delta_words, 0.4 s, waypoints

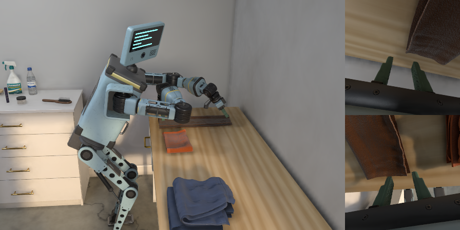R -50 866 2057, -1 98 19, 11 19 -98, 40. L 367 864 2107, 56 83 6, -11 0 99, 40. Base. Camera 1772, 1 38 92, 100 -1 0

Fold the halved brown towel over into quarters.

R right 0 L left 6 away 20 ccw 1 B503496491
